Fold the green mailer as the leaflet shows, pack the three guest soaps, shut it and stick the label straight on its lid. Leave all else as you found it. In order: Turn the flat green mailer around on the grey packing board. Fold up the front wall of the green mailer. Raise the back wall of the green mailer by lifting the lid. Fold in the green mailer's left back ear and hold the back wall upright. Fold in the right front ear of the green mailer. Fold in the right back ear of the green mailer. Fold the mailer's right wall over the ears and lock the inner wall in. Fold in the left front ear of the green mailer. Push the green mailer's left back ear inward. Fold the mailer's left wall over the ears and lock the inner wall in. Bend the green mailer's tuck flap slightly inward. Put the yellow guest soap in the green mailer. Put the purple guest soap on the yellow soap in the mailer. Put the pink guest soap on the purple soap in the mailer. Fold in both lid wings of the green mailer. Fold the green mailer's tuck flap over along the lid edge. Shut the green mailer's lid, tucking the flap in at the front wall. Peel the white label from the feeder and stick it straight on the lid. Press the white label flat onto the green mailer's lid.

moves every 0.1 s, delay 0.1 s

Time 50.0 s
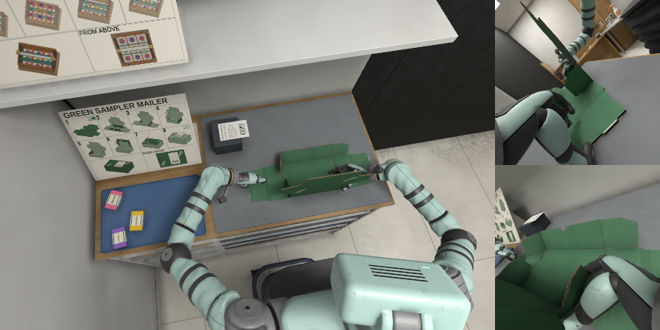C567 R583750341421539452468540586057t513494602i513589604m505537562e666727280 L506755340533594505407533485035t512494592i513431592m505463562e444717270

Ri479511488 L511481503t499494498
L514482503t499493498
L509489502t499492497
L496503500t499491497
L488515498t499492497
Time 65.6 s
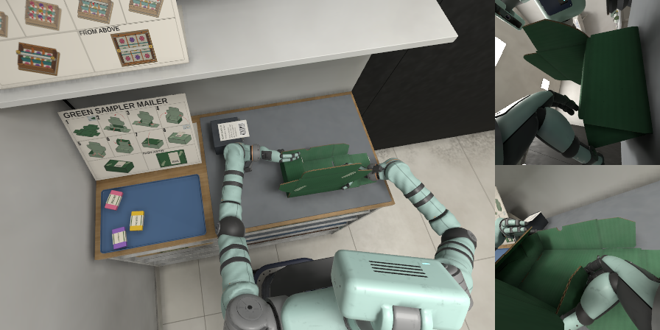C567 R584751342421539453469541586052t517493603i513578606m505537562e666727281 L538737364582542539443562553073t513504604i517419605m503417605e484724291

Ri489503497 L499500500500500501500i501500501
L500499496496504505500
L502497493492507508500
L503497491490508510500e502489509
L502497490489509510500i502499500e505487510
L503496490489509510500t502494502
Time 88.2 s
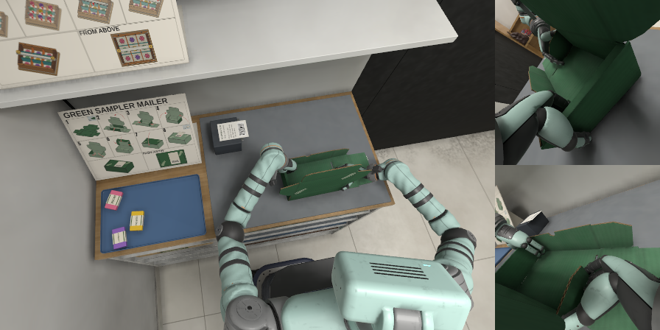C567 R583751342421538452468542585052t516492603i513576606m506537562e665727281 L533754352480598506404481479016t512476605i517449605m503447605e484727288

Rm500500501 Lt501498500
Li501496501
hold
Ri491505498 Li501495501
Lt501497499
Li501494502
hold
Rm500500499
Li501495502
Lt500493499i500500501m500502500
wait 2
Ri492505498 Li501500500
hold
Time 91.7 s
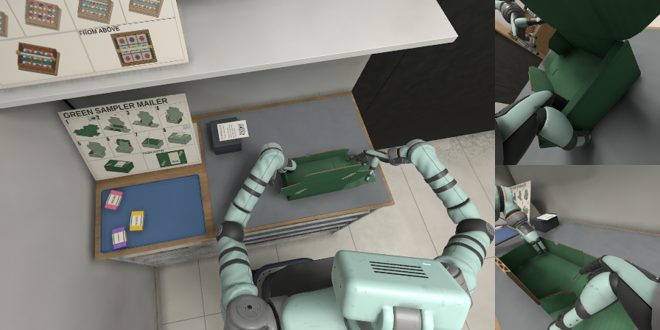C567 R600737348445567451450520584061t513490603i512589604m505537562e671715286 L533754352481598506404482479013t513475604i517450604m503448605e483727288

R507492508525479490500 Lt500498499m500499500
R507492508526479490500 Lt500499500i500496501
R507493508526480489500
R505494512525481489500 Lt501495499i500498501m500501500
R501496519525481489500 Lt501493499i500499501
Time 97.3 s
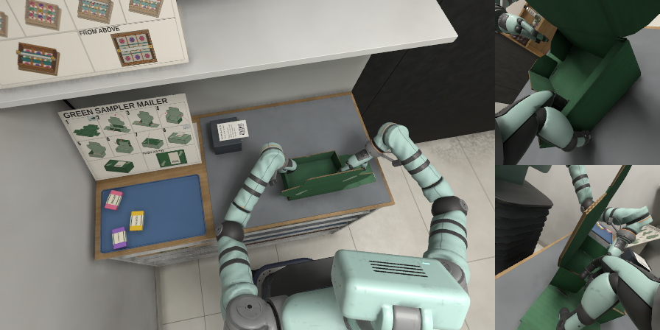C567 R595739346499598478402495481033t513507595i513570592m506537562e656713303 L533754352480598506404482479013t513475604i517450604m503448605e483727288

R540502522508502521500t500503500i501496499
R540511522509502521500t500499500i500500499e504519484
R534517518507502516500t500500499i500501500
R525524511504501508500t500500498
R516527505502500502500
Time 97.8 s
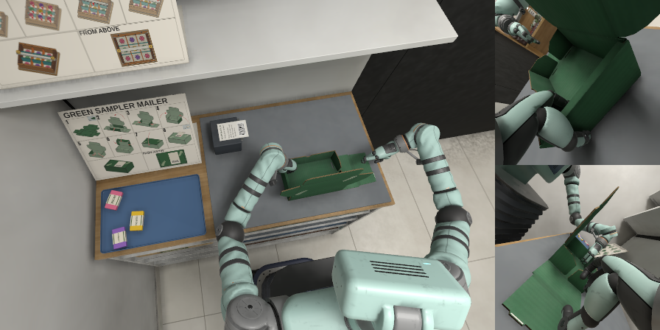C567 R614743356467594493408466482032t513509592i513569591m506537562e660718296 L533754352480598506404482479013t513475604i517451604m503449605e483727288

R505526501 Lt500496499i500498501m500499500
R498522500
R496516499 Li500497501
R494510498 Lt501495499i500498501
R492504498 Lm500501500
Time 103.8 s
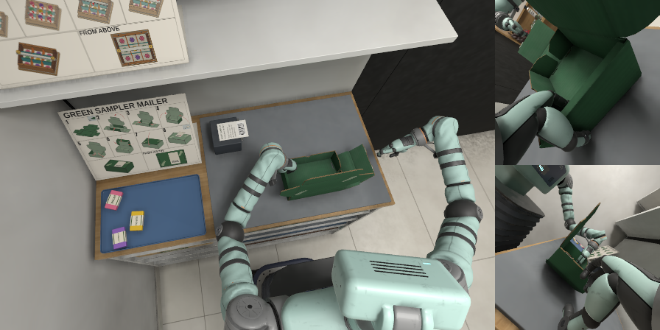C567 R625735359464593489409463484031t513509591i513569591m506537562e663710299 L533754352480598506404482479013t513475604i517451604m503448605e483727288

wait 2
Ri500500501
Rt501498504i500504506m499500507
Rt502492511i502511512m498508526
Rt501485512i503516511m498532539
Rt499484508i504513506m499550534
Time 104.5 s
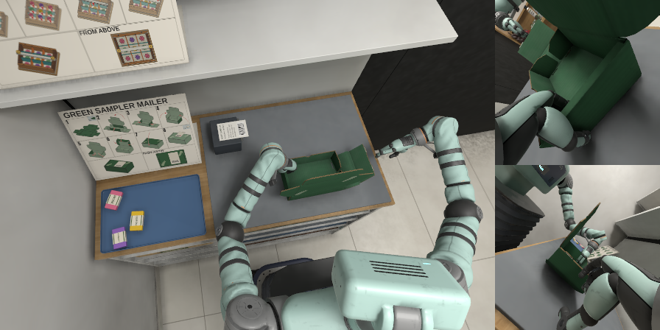C567 R625735359464593489409463484042t514504599i513578601m505539580e663710299 L533754352480598506404482479013t513475604i517451604m503448605e483727288

Rt499489502i504505502m500539518
Rt499495500i502502500m500523503
Rt499497499i501501500m500511499
hold
R498500499t500506501i500495501m500498500
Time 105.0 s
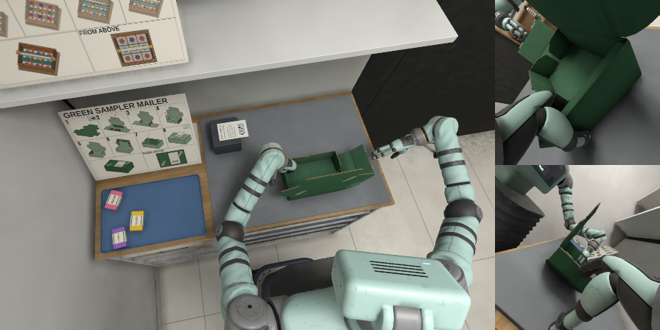C567 R625735359464593489409463484081t513490603i517589604m503587605e663710299 L533754352480598506404482479013t513475604i517451604m503448605e483727288

R493510498499501504500t500510501i500494501
R487519496498501508500t500509501i500494501m500495500
R475508493498501509500t500506500i500495500m500496500
R464489491498501507500t500506500i500495500m500496500e491516496
R460481491499500504500t500506500i500496500m500495500e491512499
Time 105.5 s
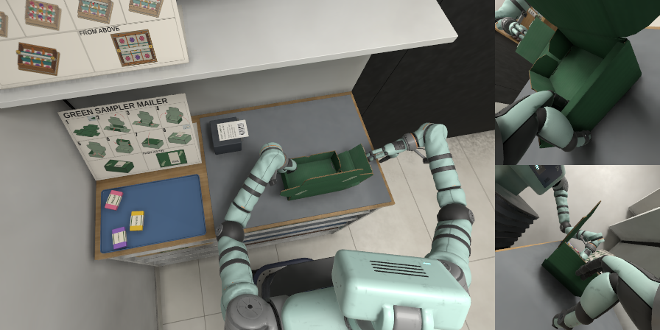C567 R616739357454588487413453487069t513500604i517580606m503582605e661716297 L533754352480598506404482479013t513475604i517451604m503448605e483727288

R460483491t500507500i500496500m500495500
R462490491t500506500i500496500m500495500
R464498492t500505500i500496500m500495500
R466503493t500505500i500496500m500495500
R470505494t500505500i500496500m500495500
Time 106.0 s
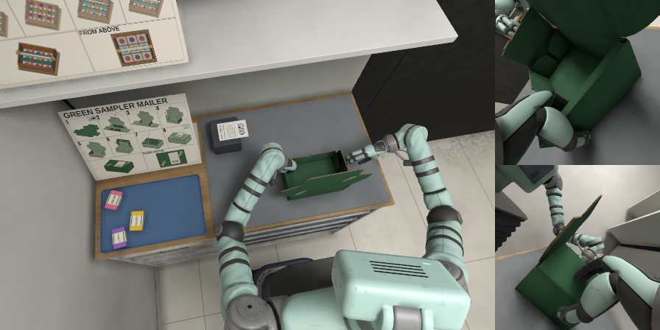C567 R595733353452587487414451487053t513509604i517574605m503574605e656722297 L533754352480598506404482479013t513475604i517451604m503448605e483727288

R476508495t500504500i500496500m500495500
R482510496t500504500i500495500m500495500
R485513496t500503500i500495500m500495500
R486515496500500498500t500503500i500495500m500496501
R490515498501500495500t500503500i500495500m500496501
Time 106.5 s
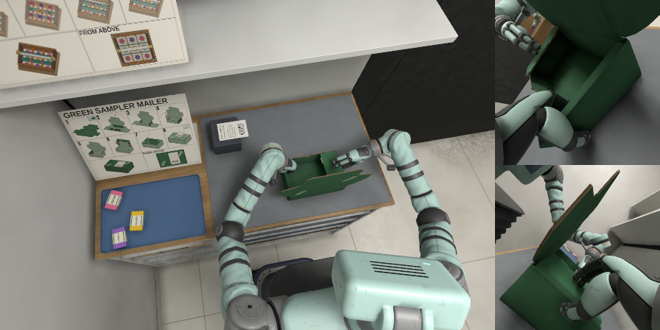C567 R584739351452587487414451487039t513515604i517567605m503564605e650727297 L533754352480598506404482479013t513475604i517451604m503448605e483727288

R495514499502500492500t500499500i500495500m500501501
R497515499502499489500i500495500m500502500
R497514500502499487500i500495500
R498511500503499486500t501508499i500496499m500496499
R500509500504499485500
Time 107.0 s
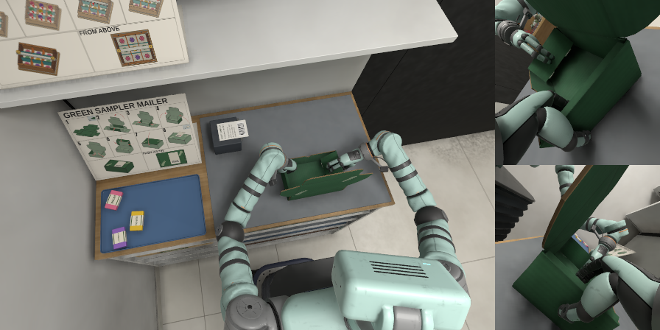C567 R582746351469595489407468484039t513512604i517561606m503565605e648727299 L533754352480598506404482479013t513475604i517451604m503448605e483727288

R501507500503500485500t500509499i500497499
R501504500503500487500t500508500i500496500m500497500
R502502500502499493500t500508500i500495500m500497500
R503500501t500507499i500494499m500496500
R504499501499500502500t500509498i500492498m500495499
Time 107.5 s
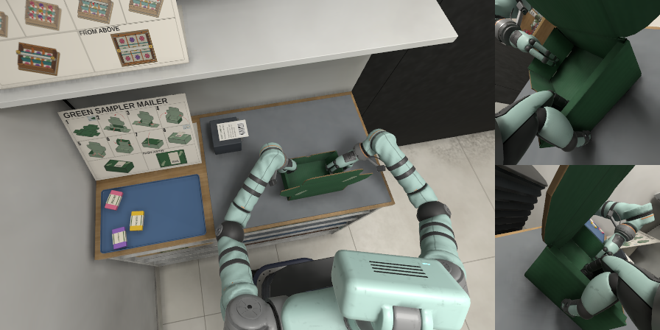C567 R583749351490599493402489482025t513520604i517557605m504559605e649723302 L533754352480598506404482479013t513475604i517451604m503448605e483727288

R505498501499501504500t500509498i500492498m500495499
R506497501499500504500t500509498i500491498m500495499
R506497501499500503500t501508498i500491498m500496499
R506497501500500501500t501508498i500490497m500495499
R506498501500500499500t501507498i500488496m500494498
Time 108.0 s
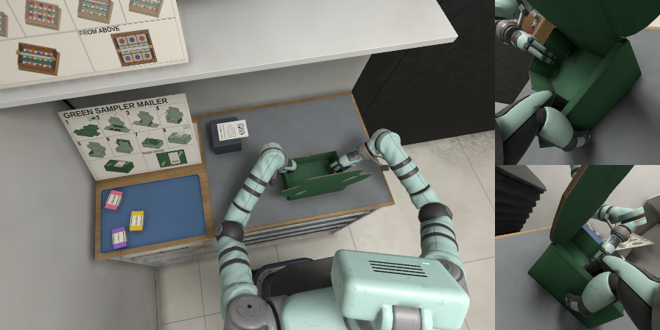C567 R586749351484598492403483483012t513529602i518553605m503554604e650723300 L533754352481598506404482479013t513474604i517450604m503448605e483727288

R505498501500500498500t500507498i499485495m500492497
R505498501501500497500i499484495m500491497
R505498501t500506498i499484494
Rt501507498i499483494m501490497
Ri499482493m501490496
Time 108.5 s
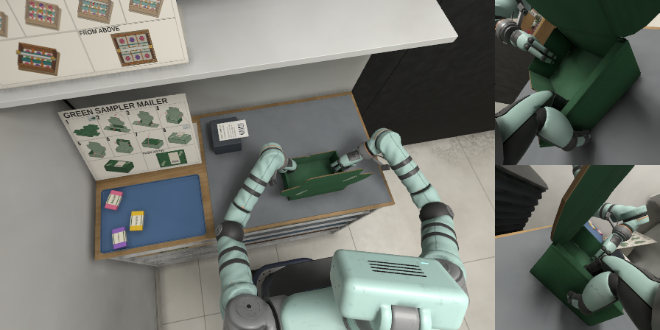C567 R586749351487599493403486482008t513533602i518553605m503554605e651722301 L533754352481598506404482479013t513474604i517450604m503448605e484727288

Rt501508497
Rt501509496i500481492m501489495
R501500500501500495500e496499503
R498502500502500489500t501510496i499480491
R498503500503499487500t501512495
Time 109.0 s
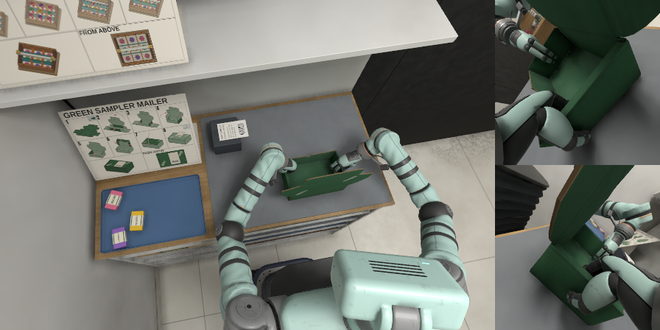C567 R586749351492599493402491482007t513532602i519551605m504552604e650722301 L533754352480598506404482479013t513474604i517450604m503448605e484727288

R499505500503499488500t502515494
R499506500502500490500t502516493
R500507501502500490500t502517493
R500508501502499491500t503518492i502485493
R500509501501499493500
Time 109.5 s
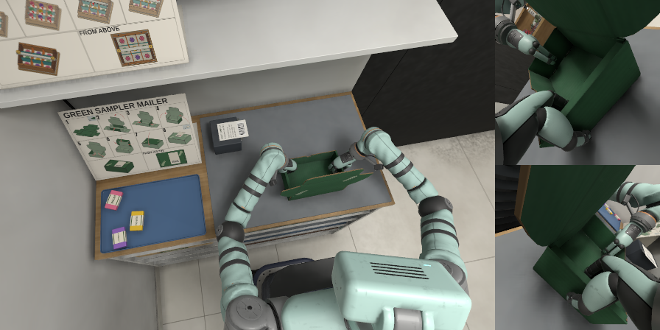C567 R586750351513599498402512481004t513531602i515547603m504548602e648718305 L533754352480598506404482479013t513474604i517450604m503448605e484727288

R501511501500500495500t504523489
R502511501
R502510501t504525487i502486494
Rt504526486i502485494
R502510501
Rt504528485i502484493m500495499
hold
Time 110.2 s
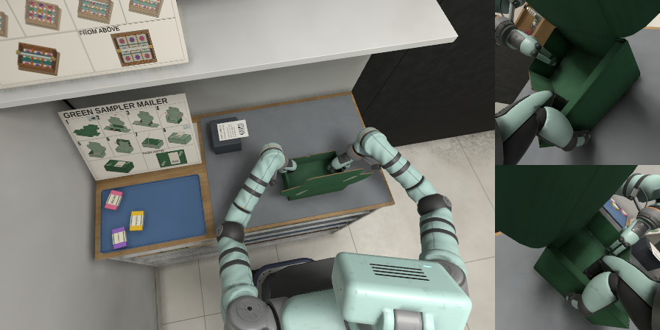C567 R585751351518598498403517481004t513530602i515545602m504547602e647717307 L533754352480598506404482479013t513474604i517450604m503448605e484727288

R502511501
R502512501
R502513500
R503513500
R503513500
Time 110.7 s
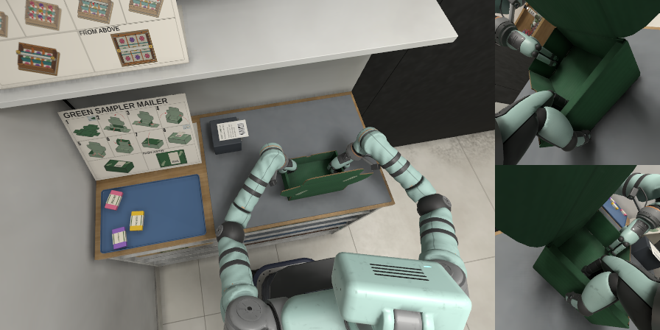C567 R585751351518598499403517481003t514530602i518545602m504546602e647717307 L533754352480598506404482479013t513474604i517450604m503448605e484727288

hold
hold
R501507498494500505500t503526486i499486493
R500502495487501510500t502520491i499491496m499498499
R500501494481502511500t502515494i500493498m499500500
R500501493478503510500t502512496i500495499m500501501
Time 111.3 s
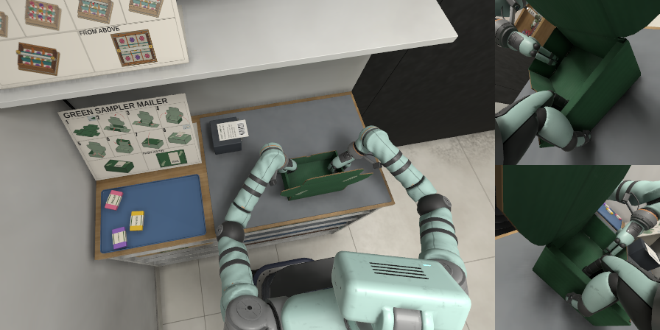C567 R585751351510599490402508481004t512529602i517545602m504546602e647718307 L534754352480598506404482479013t513474604i517450604m503448605e484727288

R500501492477504508500t503510497i500496499m500501501
R500501493477503506500t502508498i500496498
R500502494478502502500t502506498i500496498m500501500
R500503494480501498500t502505499i500496498
R499505495486500497500t502506499i500495498m500498500
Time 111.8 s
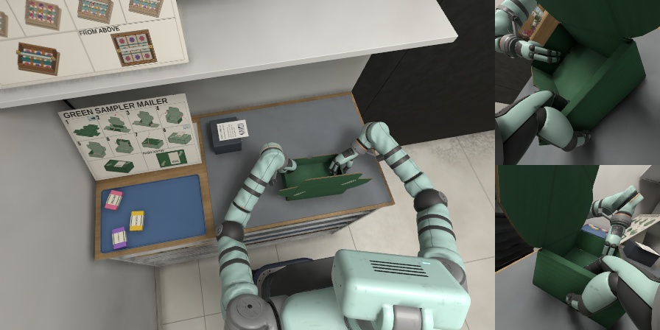C567 R586750347495587451401488488006t512530602i517547604m504548603e644716310 L533754352480598506404482479012t513474604i517451603m503448605e483727288

R499506497493500498500i500494498m500498500
R500508497497500499500i500495499
R501511497
R501513497t501507498i500497499
R501513497 Lt501498500
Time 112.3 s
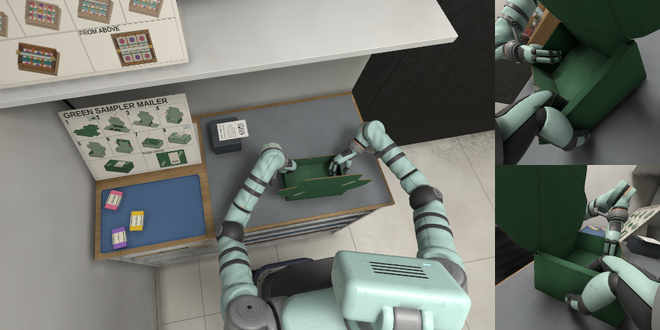C567 R585751346497581441401489490006t513529603i517546604m504547603e640715312 L533754352480598506404482479011t512473603i517451604m503448605e484727288

R501512497
Li501497501
Lt501499500
Li501496501
Lt501500500m500499500
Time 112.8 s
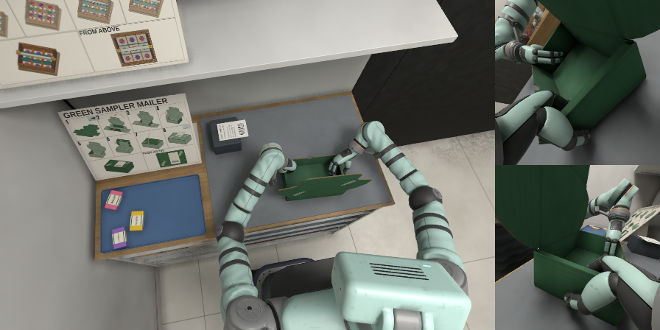C567 R585752346497582442401489489006t515529603i518547604m504547603e640715312 L533754352480598506404482479012t512473604i517450603m503448605e484727288

hold
Lt500499500
Lt500496499i500498501m500501500
R501510497t499506498m500500501 Li500499501
R501508498496501499500t500503499i500499500m500500501 Lt501496499
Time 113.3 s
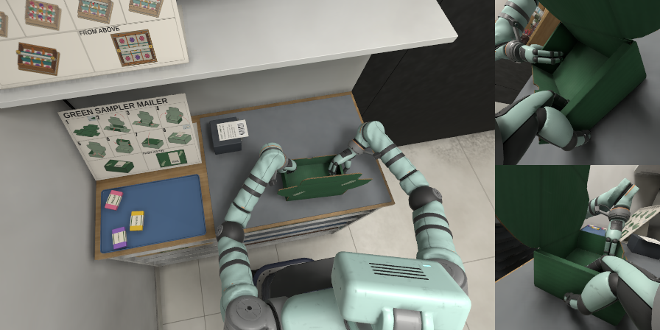C567 R585752346497582443401489489006t515529603i518547604m504547603e640715312 L533754352480598506404482479012t512473604i517450603m503447604e484727288

R500504498497500500500t500499500i500501500m500500499
R500502499498500500500i500501500m500501499
R499500500499500500500t500498500i500502500m500502500
R499499499t500498500i500502500m500503500 Lt501497499i500498501
R499498499t500496500i500504500m500505500
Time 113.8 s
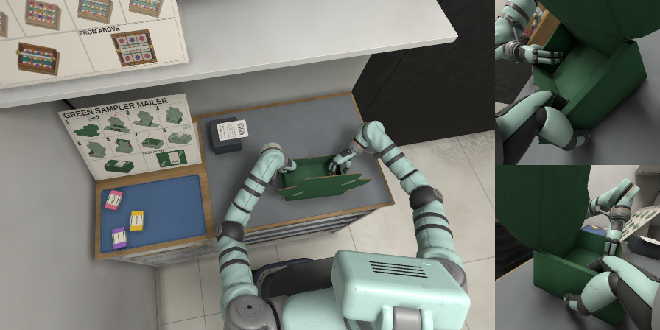C567 R585752347498583444401489488009t515527603i518548604m504548603e640715312 L533754352480598506404482479011t513473604i517451603m503448604e483727288

R500497499t499490501i500512501m500513501 Lt500498500
R500496500500500500500t498489501i500514501m500514502 Lt500496499
R499490503510502499500i500511501
R498482506522503498500e517502492
R499471506520503498500i500503500m500502500
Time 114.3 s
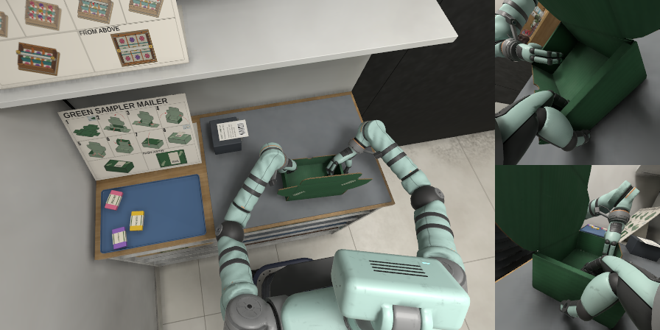C567 R585750347498586448401491489034t514516604i518562605m504563605e643714311 L533754352480598506404482479011t513473603i517451603m503448604e483727288

R499461504509502499500
R502453502503503499500i500501500m500501500
R506449501504508498500
R513448499508516496500
R519450497512523495500
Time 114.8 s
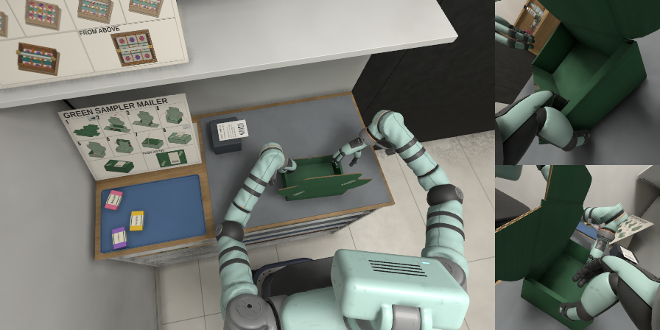C567 R586728350499595468400497496039t513514604i518565605m504565605e652705311 L533754352480598506404482479011t512473603i517451603m503448604e483728288

R519455494512528495500e535476481
R516462491510530495500e531476480
R512472487505531497500e527475480
R507480484501532499500e523475481
R504485482498533500500e519474482
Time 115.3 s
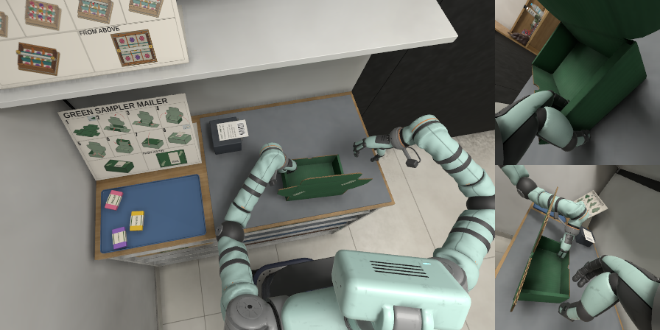C567 R595706346497599488412503548039t513514604i518565605m504565605e670690300 L533754352480598506404482479011t512473603i517451603m503448604e483727288

R502489481496533501500e515474484
R501491479495533502500e511474486
R500493479495532503500
R499494479495532503500
R500494479494532503500
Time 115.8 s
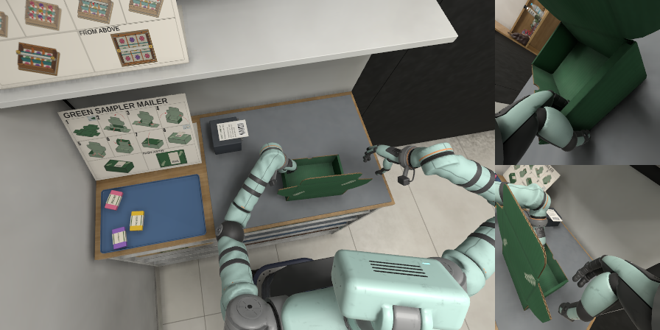C567 R596700335487598487457506590039t513514604i518565605m504565605e677675291 L533754352480598506404482479011t512473603i517451603m503448604e483728288

R500495485496523502500
R499497494498510501500
hold
hold
R490502499t500504500i500497500m500496500
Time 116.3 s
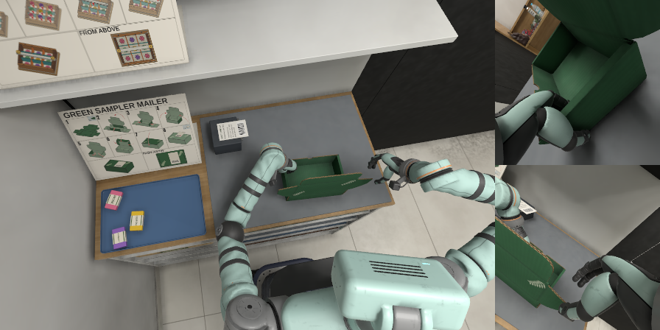C567 R596698329480597488489510599039t513514604i518565605m504565605e677668289 L533754352480598506404482479011t512473603i517451603m503448604e483728288

R479504497499500500500t500505500i500496500m500495500
R471505497i500496500m500495500
R467506496t500504500i500496500m500495500
R466505495t499504500i500496500m500495500
R467504495i500496500m500495500
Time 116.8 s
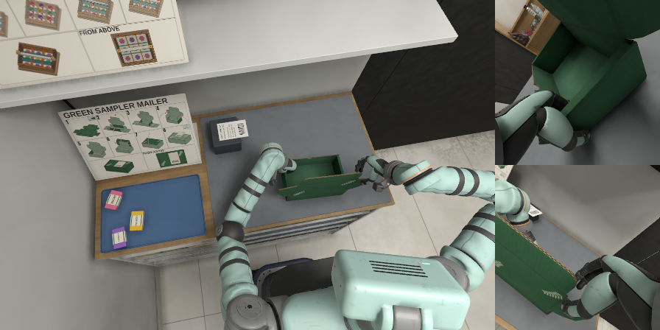C567 R584701328480597487489511599029t513518604i518560605m504559605e668671302 L533754352480598506404482479011t512473603i517451603m503448604e483728288

R470502496t500504500i500496500m500495500
R474500496t500504500i500496500m500495500e473503519
R481499497t500504500i500496500m500495500
R487499498t500504500i500496500m500495500
R492500499t500504500i500496500m500495500
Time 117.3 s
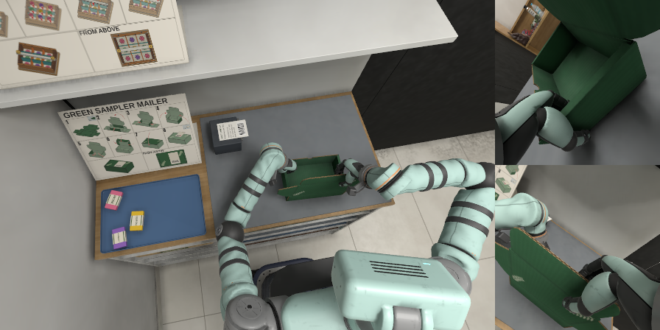C567 R569702326480597487489511599017t513524604i518554605m504551605e654672315 L533754352480598506404482479011t512473603i517451603m503448604e484727288

R496499500499500501500t500504500i500496500m500495500
R499499502491501502500t500505500i500496500m500495500
R500500504482502503500t500505500i500495500m500495500
R500501506475503505500t500505500i500495500
R500502507471504506500t500499500i500495500m500499499e504512499
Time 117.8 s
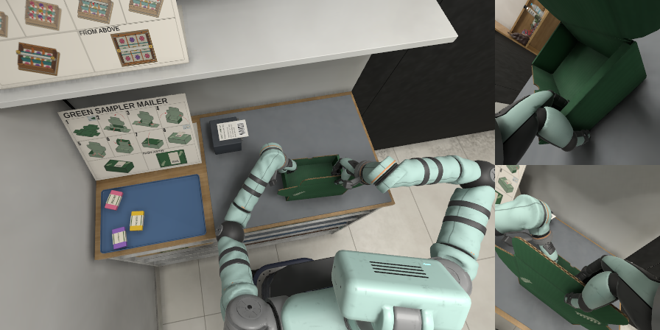C567 R567702326477594474490524596004t513530605i518548605m504545606e652673316 L533754352480598506404482479011t512473603i517451603m503448604e484727288

R501503507469505506500t500501500i500496500m500498499e499514501
R501505507468506505500t501512496i499494497m500494497
R501506506469507504500t502524490i499488494m501490495
R501506504472507503500t503530485i499484491m501487494
R500505502478504502500t502528486m501487494
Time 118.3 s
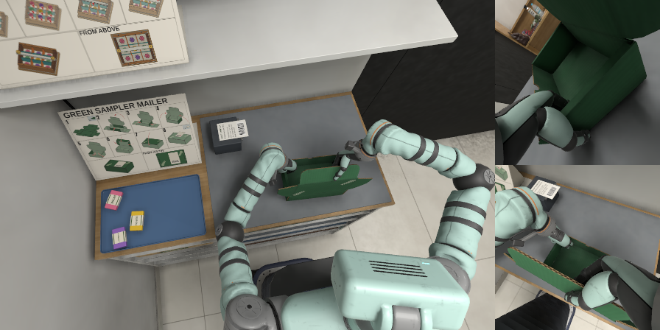C567 R567703329462562431493572569000t514532604i517543605m503545606e652678316 L533754352480598506404482479011t512473603i517451603m503448604e483728288

R500503501484502500500i499486492
R500501500491501499500
R501500500
hold
Ri500488493m503488493
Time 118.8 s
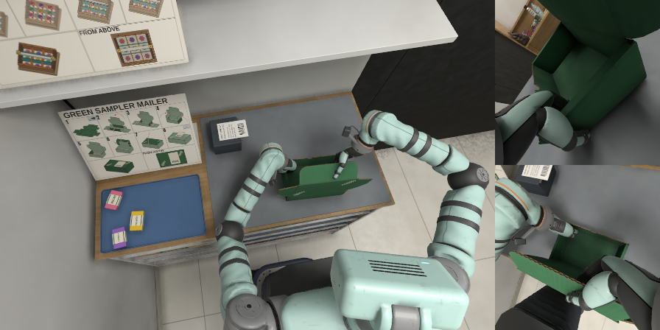C567 R566704330458543420494587550000t512532604i516541603m501544606e650679317 L533754352480598506404482479011t512473603i517451603m503448604e483728288

R501499499501500500500t503522490i500491496m503490495 Lt501497500m500499500
R501498499507499500500t500508498i500497499m500497499 L500504500t500506502i501489503m500491502
R500496498515498500500t499499500i499500500m497500500 L500502500500500501500t500524503i501473504m500475503
R500495496524496499500t499498500i500501500m498501500e505498497 L501501500500500500500t501533500i501462501m500469502
R502494495529493498500t499498500i500501500m499502500e505496497 L502500499t501532497i500460499m500470501
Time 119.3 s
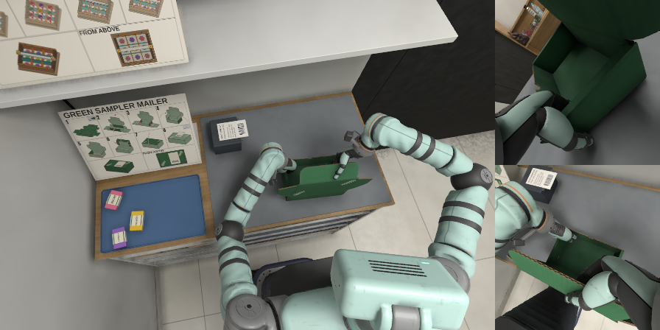C567 R566703329460557428494577564001t512530605i516543604m501545606e652678316 L533753352480598506404482479031t512487606i517446605m504439606e483727288

R509493496529493496500t500498500i500502500m499503500e508492495 L502503499t500519496i500461494m500472498
R519492499527495495500t500495500i500506500m499508500e516491490 L502505500t500508498i501466490m500476495
R531492502523496496500t500490500i500514501m501513500 L502503500i501475489m500480495
R540492504518497497500t501486500i501518501m501515500 L501498499i500498500m500480496
R544491504515498497500t501484500i501520501m501517500 L501481499i500509505m500486497
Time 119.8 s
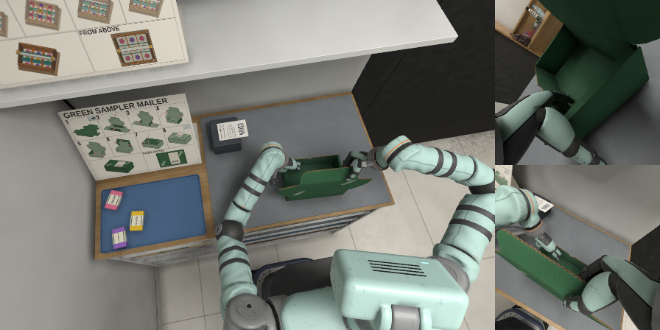C567 R577701330473588462490537592019t512523605i516553605m501556606e660674310 L534752352481598506404483479081t513511603i518399598m503405603e484727288

R542491502514498496500t501485499i501517500m502515499 L500462500i500511506m500499500
R528493501511496491500 L498454499i500508503m500510503e497478515
R513496501509495487500t500495500 L492455497500498500500m500512503e493480512
R506497502508495485500 L471467490500491498500m500509502e475490498
R505497502507495485500 L449481481501484497500e457503481
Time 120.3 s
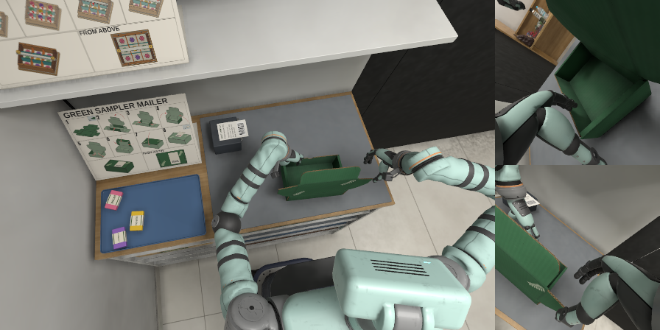C567 R594698332489598481488517598054t513506604i518573605m503573605e672669298 L532733351480598505405482476081t513511603i518411604m503408604e481718294

R502498500504497491500 L437492474501480497500m500502501e450510468
R500498498502499497500 L433498472501477497500e450512460
R500498498 L432500472501477497500e454510455
L431502471501477497500e459509451
L431502472501477497500e465506449
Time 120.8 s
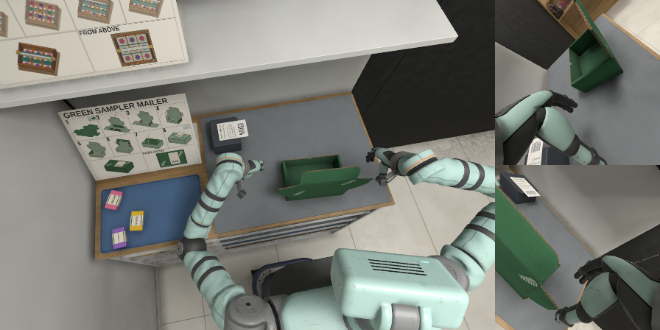C567 R596698332501599487486514598055t513506605i518573605m503573605e670667300 L496730339486599501421489440081t513510603i518411604m503410605e454723277

L431502472501477497500e470504449
L431501472501477497500e476503450
L431502472501477497500e482502452
L431501472501477497500e488502455
L431501471501477498500e492501460
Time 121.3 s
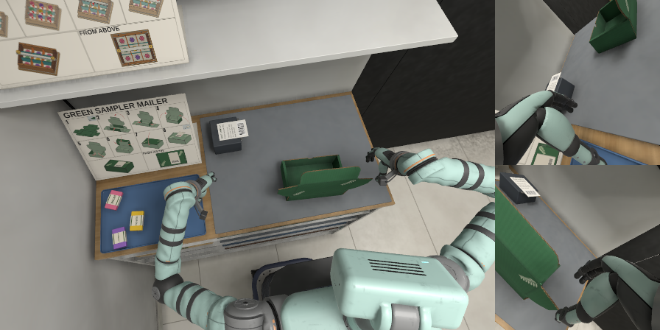C567 R595698333501599486486514598055t513506605i518573605m503573605e670668300 L458731325493600499453496412081t513511603i518411604m503410605e438725249

L431502471501477498500e495501464
L432502472501477498500e498501471
L433503474501478498500e499500478
L437505476500481498500e500500486
L444510480500487499500e501501494
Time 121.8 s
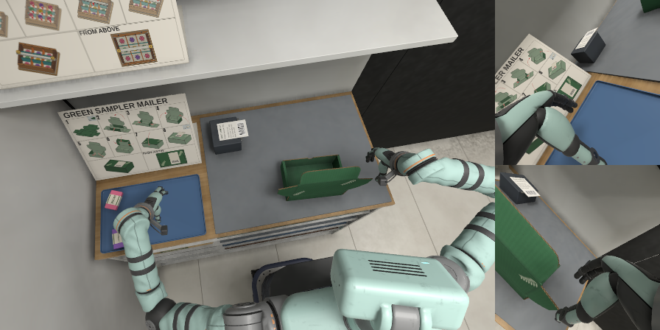C567 R595698333501599486486514598055t513506605i518573605m503573605e670668300 L421732312500600500492500400081t513511603i518411604m503410605e435726231

L451514486500492500500e501502501
L456517490e501501507
L462518493e500500509
R501499499 L477511495e500500506
L492504497
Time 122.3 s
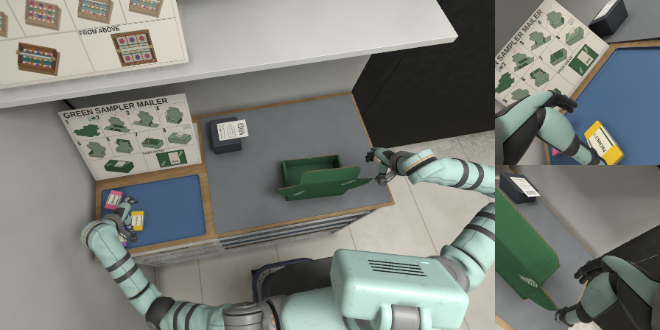C567 R595698333501599486486514598055t513506605i518573605m503573605e670668300 L397740307502600500502500400081t513511603i518411604m503410605e435726231

hold
hold
hold
hold
R502499499
R503499498
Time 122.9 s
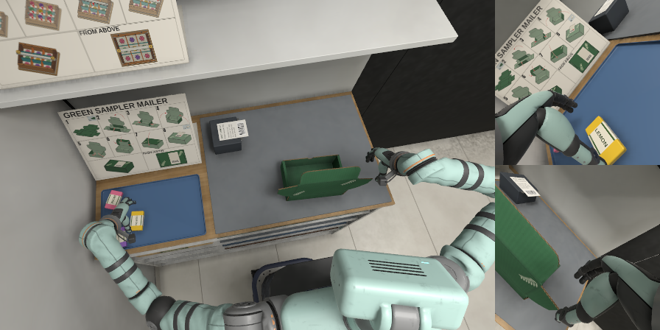C567 R595698333501599486486514598055t513506605i518573605m503573605e670668300 L396741307501600500502500400081t513511603i518411604m503410605e435726232

R502499498
hold
hold
hold
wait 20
L500508498
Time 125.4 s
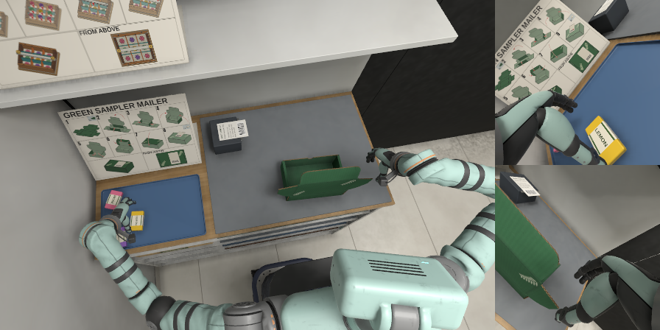C567 R596698332501599486486514598055t513506605i518573605m503573605e670668299 L396741307501600500502500400081t513511603i518411604m503410605e435726232

L500517498500499500500
L500519498
L500517498
L500514498
L501513499
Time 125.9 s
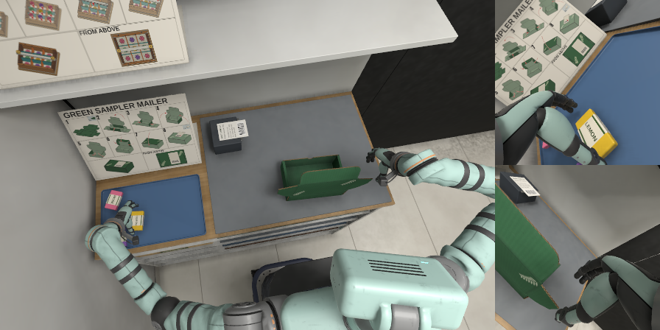C567 R596698332501599486486514598055t513506605i518573605m503573605e670668299 L395750306501600499503499400081t513511603i518411604m503410605e438729231

L501511500
L501510499
L501506499
hold
hold
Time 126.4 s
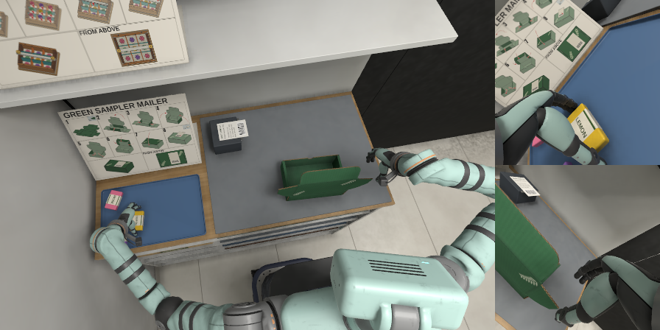C567 R596698332501599486486514598055t513506605i518573605m503573605e670668299 L396756306501600500503500400081t513511603i518411604m504411605e440732231

Lt500496501i500502501m500501500
Lt500491501i500510501m500505500
Li500509501
Lt500494500i500507500m500505500
Lt500494500i500506500m500506500
Lt499500500i500501500
